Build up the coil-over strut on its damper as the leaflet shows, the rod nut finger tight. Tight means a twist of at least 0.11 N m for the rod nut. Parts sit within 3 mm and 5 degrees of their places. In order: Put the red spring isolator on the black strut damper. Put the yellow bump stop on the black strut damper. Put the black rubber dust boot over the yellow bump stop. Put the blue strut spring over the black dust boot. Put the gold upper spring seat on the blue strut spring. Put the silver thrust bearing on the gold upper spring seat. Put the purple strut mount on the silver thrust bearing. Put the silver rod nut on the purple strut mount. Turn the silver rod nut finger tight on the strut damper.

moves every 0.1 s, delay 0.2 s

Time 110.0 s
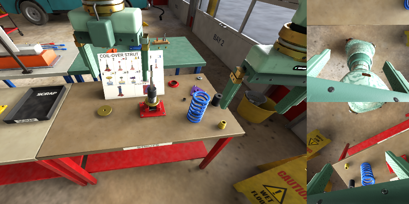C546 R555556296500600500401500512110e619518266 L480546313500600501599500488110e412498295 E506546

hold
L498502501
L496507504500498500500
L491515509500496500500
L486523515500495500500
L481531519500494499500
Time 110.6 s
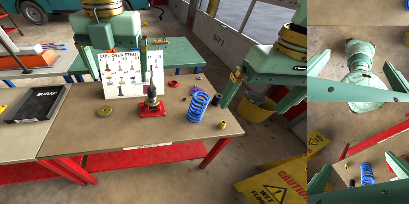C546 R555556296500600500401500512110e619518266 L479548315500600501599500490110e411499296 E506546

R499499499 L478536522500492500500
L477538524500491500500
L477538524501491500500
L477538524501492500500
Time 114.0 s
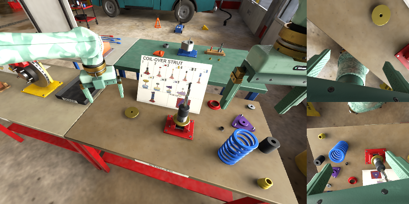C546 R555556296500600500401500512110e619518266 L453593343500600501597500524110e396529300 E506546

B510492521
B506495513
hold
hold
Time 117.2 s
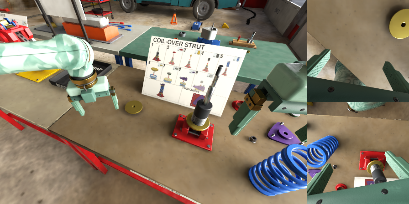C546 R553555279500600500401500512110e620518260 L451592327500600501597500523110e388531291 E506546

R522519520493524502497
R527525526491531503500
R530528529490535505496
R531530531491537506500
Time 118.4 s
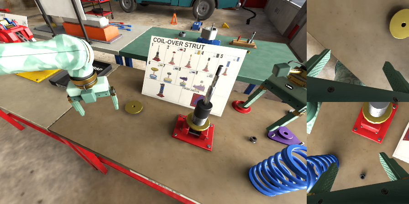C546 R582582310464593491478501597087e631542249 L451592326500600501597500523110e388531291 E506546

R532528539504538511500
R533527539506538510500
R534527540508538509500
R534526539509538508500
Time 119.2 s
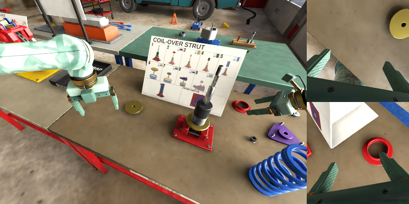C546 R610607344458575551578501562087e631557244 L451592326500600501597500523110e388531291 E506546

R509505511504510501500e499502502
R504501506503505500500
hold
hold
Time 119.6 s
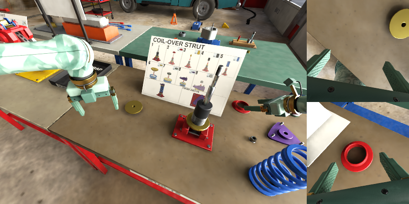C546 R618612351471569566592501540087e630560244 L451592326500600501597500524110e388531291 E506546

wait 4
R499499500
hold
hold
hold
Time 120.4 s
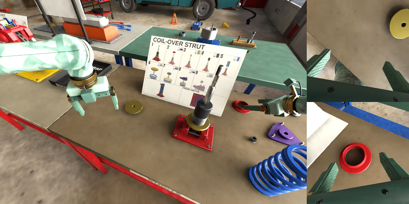C546 R618612352472568567592500539087e630560244 L451592326500600501597500523110e388531291 E506546

R497501502
R494503506
R491508510
R489511513
R490513511
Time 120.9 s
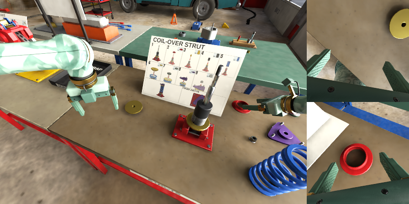C546 R617613353472568567592500539087e629560245 L451592326500600501597500523110e388531291 E506546

R492511508500500500487
R496509503
R498505501
hold
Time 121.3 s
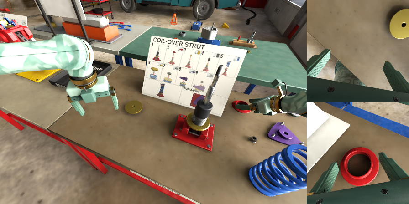C546 R613618358472568567592500539073e626564250 L451592326500600501597500523110e388531291 E506546

hold
hold
R500500499500500500460
R500500500500500500460
R500500500500500500460
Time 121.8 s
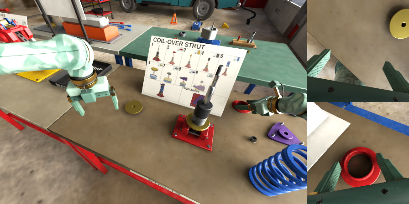C546 R613619358472568567592500539074e626564251 L451592326500600501597500523110e388531291 E506546

R500499500500500500490
R500499499500500500490
R500499499500500500490
hold
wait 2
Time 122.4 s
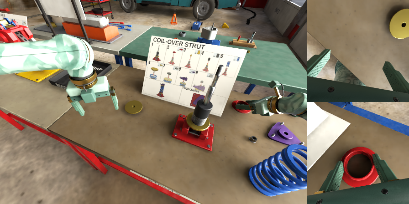C546 R613619358472568567592500539060e626564251 L451592326500600501597500523110e388531291 E506546

hold
R500493500
R500485500
R499471499
R497459498
R497449497500497500500
R494446496500493500500
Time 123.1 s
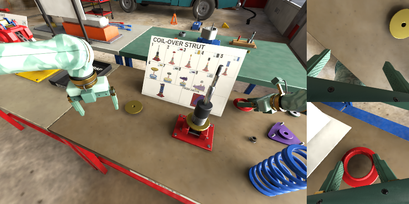C546 R612613358472568567592500539060e627562250 L451592326500600501597500523110e388531291 E506546

R492445495500491500500
R491445493500491500500
R488445491500491501500
R486446489500492501500
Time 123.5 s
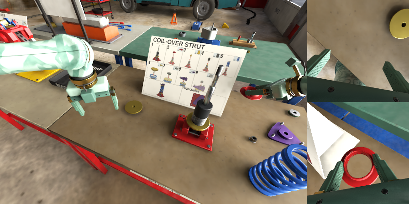C546 R611595357468568565590500544060e630553248 L451592326500600501597500523110e388531291 E506546

R483448487500492500500
R481449485500491500500
R477451483500491501500
R473453480500491501500
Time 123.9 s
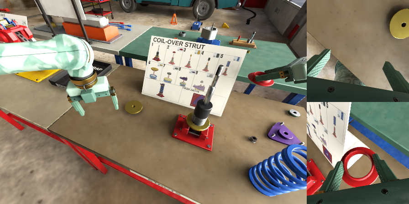C546 R605570352460568561583499555060e631546247 L451592326500600501597500523110e388531291 E506546

R470456478500491501500
R467459476500491500500
R463464475500491500500e500484499
R460469474500491501500e499487501
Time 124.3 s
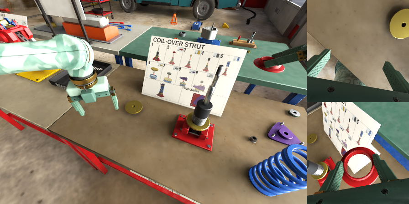C546 R596553345454568557577499564060e631540247 L451592326500600501597500523110e388531291 E506546

R459475474499491501500e498491503
R460480476500492501500
R464486480500493501500
R471492485500494500500
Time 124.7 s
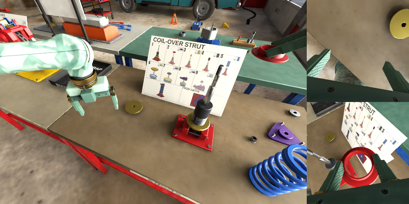C546 R579538334446568550568499574060e631535247 L451592326500600501597500523110e388531291 E506546

R480497491500496500500
R488500495
R494500497500499501500
hold
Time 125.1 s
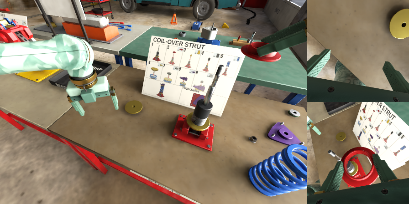C546 R567535328443568545562499579060e630533249 L451592326500600501597500523110e388531291 E506546

hold
hold
R494500498
R486500496
R475501493
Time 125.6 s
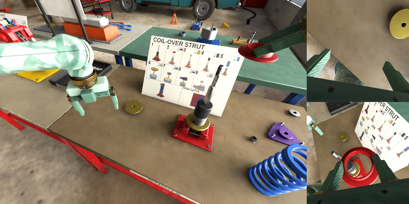C546 R565535327442568545561500579060e630534249 L451592326500600501597500523110e388531291 E506546

R468501492
R464501491
R464502491
R471503492
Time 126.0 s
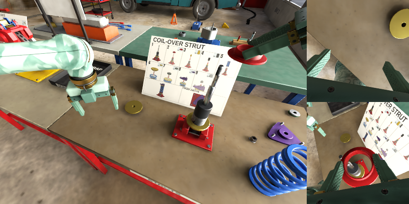C546 R556536325442568545561500579060e629533252 L451592326500600501597500524110e388531291 E506546

R481504494
R491510497
R497518498
R500529499
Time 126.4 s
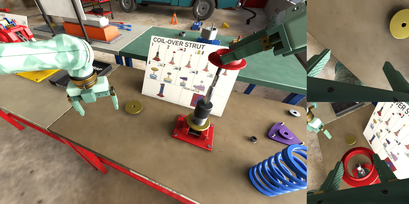C546 R544537322442568545561500579060e626533257 L451592326500600501597500523110e389531291 E506546

R501538499e506514491
R501543499
R501543499
R500541498
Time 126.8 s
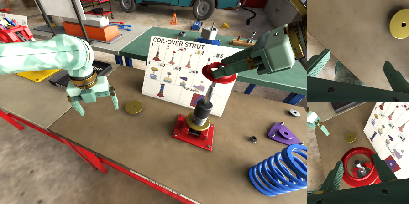C546 R543549322442568545561500579060e627538255 L451592326500600501597500523110e388531291 E506546

R500537498
R500529499
R500521499
R500511499
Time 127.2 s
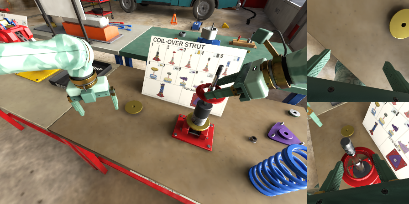C546 R543566322442568545561500579060e629545252 L451592326500600501597500523110e388531291 E506546

hold
hold
hold
R500502500
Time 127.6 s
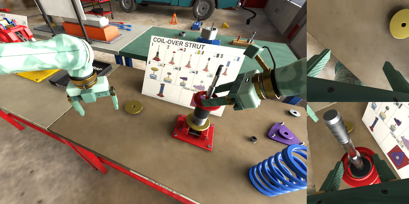C546 R543572322442568545561500579060e629547251 L451592326500600501597500524110e388531291 E506546

R500506500
R500508500
R501510500
R501512499
R500514499
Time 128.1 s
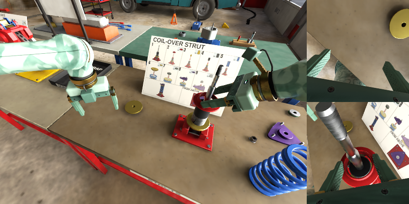C546 R543574322442568545561500579060e629548251 L451592326500600501597500523110e388531291 E506546

R500519499500500499500
R501525499
R502531498
R502533498
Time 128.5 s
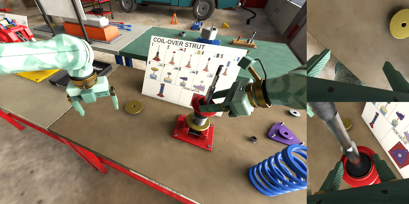C546 R543580322442568545561500579060e629551250 L451592326500600501597500523110e389531291 E506546

R502530498e500509497
R502524498e500505498
R502517498
R502512498
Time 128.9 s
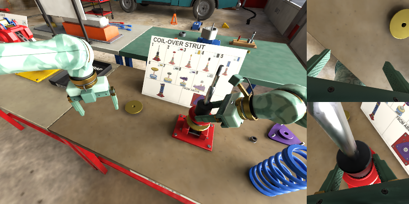C546 R543591322442568545561500579060e629556249 L451592326500600501597500523110e389531291 E506546

R502508498
R502506498
hold
hold
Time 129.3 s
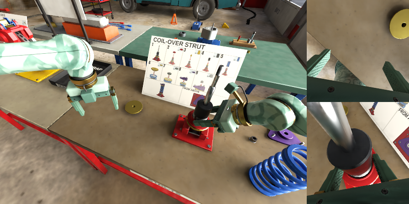C546 R543598322442568545561500579060e629557249 L451592326500600501597500523110e389531291 E506546

hold
R501502499
R501504499
hold
hold
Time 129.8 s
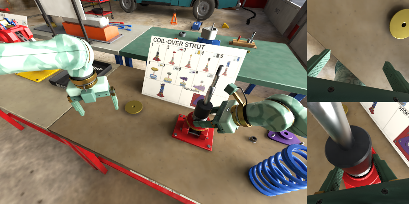C546 R543599322442568545561500579060e629558249 L451592326500600501597500523110e389531291 E506546

E492496
E468486
E434472
E402459
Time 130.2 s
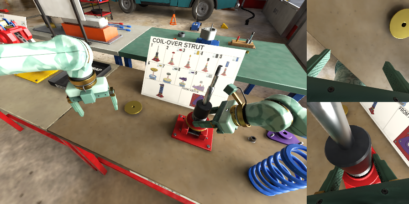C546 R543599323441567545561500579060e629558249 L451592326500600501597500524110e388531291 E506546

E383451
E384451
E404460
E439474
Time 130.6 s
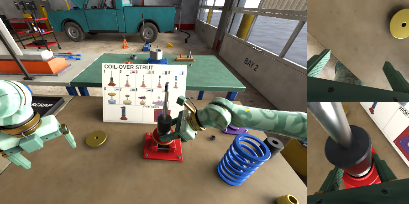C536 R503603331428567518525500597060e611561297 L417596298500600501580500560110e373535241 E483536

hold
hold
hold
hold
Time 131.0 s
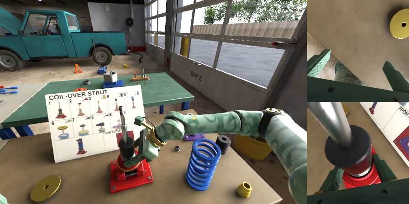C530 R476605328426567499498500600060e588564324 L401598273499600501561500579110e375537206 E468530

hold
hold
R501501500
R501499500500499499520
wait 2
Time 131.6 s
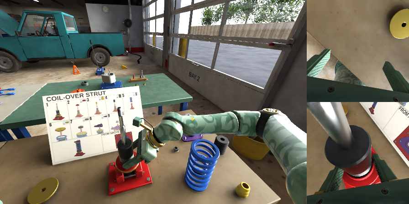C530 R475605327426567498497500600060e588564324 L401598272499600500560500580110e375537205 E467530

hold
R500498500
R505494500
R512488500
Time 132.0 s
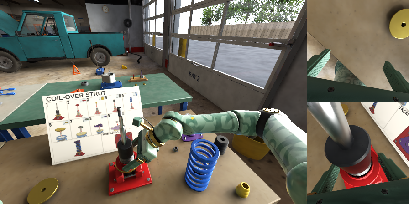C530 R475605327427568497497500600080e588564324 L401598272499600500560500580110e375537205 E467530

R523478499
R533469499500500500497
R544462498500498500500
R551460496500496500497
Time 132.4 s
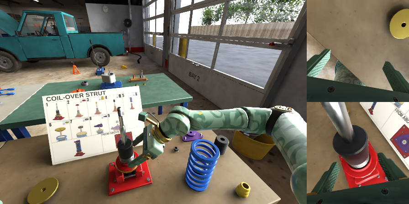C530 R482599327427568498497500600079e593560322 L401598272500600500560500580110e375537205 E467530

R556461494499496500500
R559465492499496499500
R562471491499495500500
R565477490500495500495e536480442
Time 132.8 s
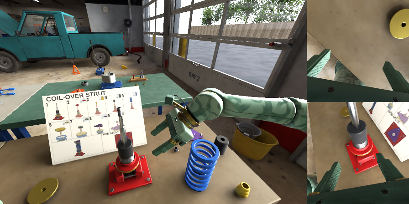C530 R503583325427568495493500600074e610550310 L401598272500600500560500580110e375537205 E467530

R567483490500495500500e531485439
R568488489499495500500e524488439
R568496488499495500500e517490442
R568503487499495499496e512492446
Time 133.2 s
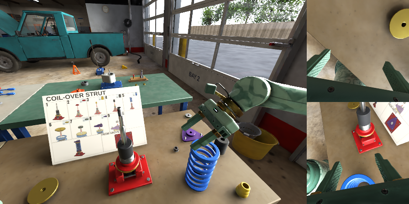C530 R530574321428568491487499599069e626541285 L401598272500600501560500580110e375537205 E467530

R567511487499495499500e507493453
R566518487499495499500e503492461
R563527487499495499500e500492471
R559534488499495499500e500494479
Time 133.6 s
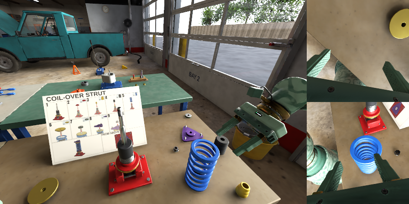C530 R558577316428568486480499598065e631538262 L401598272499600501560500580110e375537205 E467530

R553542489499495499500
R545546490500496499500
R533544492500496498500
R522538494500497498500
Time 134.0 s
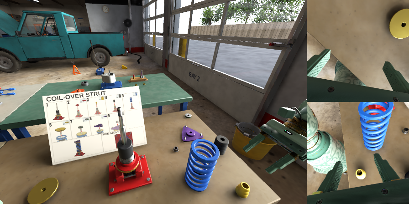C530 R580591312429568482474499597065e631536253 L401598272499600501560500580110e375537205 E467530

R512528496500497498500
R507517498
R503508499
hold
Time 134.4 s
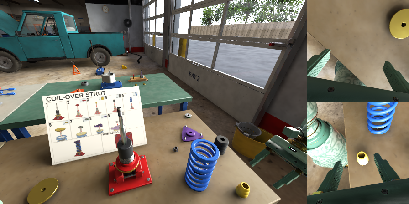C530 R588605310430569479471500596065e631537255 L401598272499600500560500580110e375537205 E467530

hold
hold
R496504499499500500500e500504502
R492510499e501508502
R485519498
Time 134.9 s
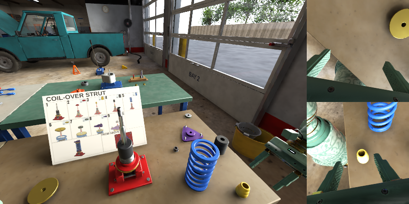C530 R589606310431569479470500596065e631537256 L401598272499600500560500580110e375537205 E467530

R481525498
R481529497
R486529498500501501500
R491525498
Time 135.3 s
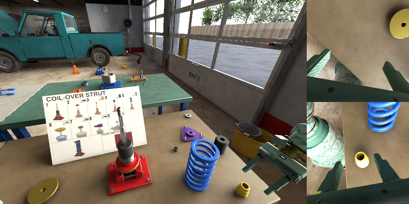C530 R583614310431569478470501595065e632541259 L401598272499600501560500580110e375537205 E467530

R495520499500500500486
R498514499
R499508499
R500503499
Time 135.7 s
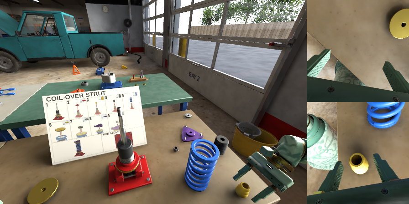C530 R578624309430568478471501596051e632545264 L401598272499600500560500580110e375537205 E467530

hold
R501500500
R501500500501500500460
R500500500500500500460
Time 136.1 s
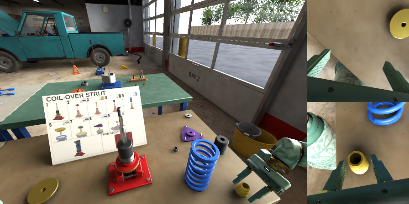C530 R578627309430568478471501596051e631546265 L401598272499600500560500580110e375537205 E467530

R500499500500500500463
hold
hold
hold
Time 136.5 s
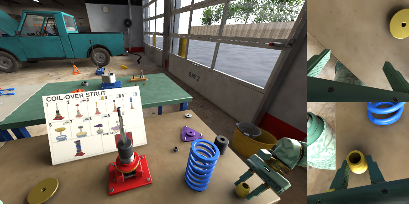C530 R578627309430568478471501596034e631546265 L401598272499600500560500580110e375537205 E467530

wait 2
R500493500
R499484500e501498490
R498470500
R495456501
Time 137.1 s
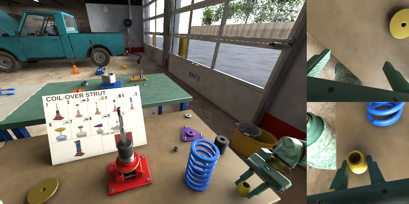C530 R578625309430568478471500596034e632545265 L401598272499600500560500580110e375537205 E467530

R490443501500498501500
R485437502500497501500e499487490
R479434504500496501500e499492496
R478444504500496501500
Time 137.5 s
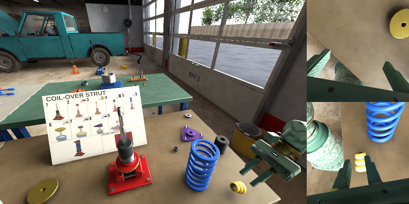C530 R576609309431569478470500595028e632540258 L401598272499600500560500580110e375537205 E467530

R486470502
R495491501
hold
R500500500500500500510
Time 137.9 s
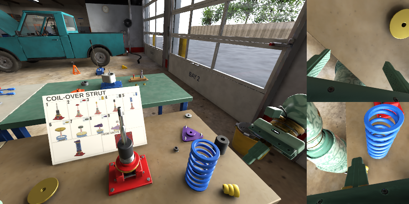C530 R569588310432569475465500594000e632537257 L401598272499600500560500580110e375537205 E467530

R500502499501501499508
R501505499501503497519
R502512499501506495500
R503519500502510491530
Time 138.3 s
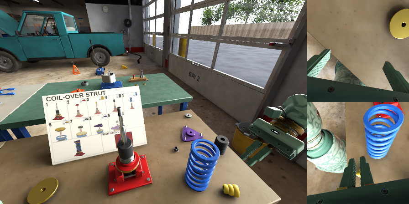C530 R569588311432569476466500594010e632537257 L401598272499600500560500580110e375537205 E467530

R503524500503512489500
R503526499503514487531
R504527498503515487500
R505527497502515486504e499495491
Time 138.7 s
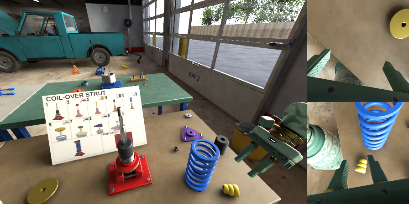C530 R570597311439579487480501598054e631536254 L401598272499600500560500580110e375537205 E467530

R505527496501514486500
R504527495501514486500
R504524495500513488500
R504519495499512489500
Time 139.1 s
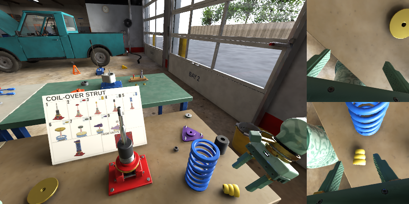C530 R571607310453588499499501600062e631534251 L401598272499600500560500580110e375537205 E467530

R503514496499509492500
R501509497500506495500
R501505497500503497500
hold
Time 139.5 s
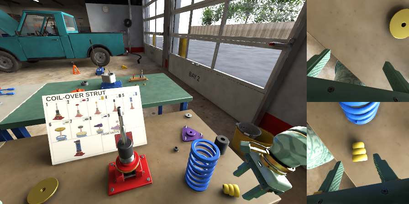C530 R573616308468595505517500599062e630531254 L401598272499600500560500580110e375537205 E467530

hold
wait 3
R501500500
hold
hold
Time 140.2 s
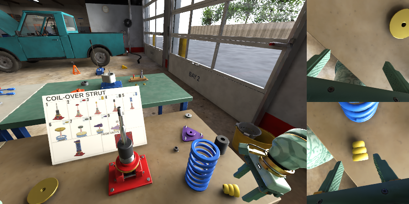C530 R573617307470595506518500598062e630530255 L401598272499600500560500580110e375537205 E467530

R500501500
R499506501500501500500
R498512502500503500500
R498517502500503500500e502510509
R498519502500503500489
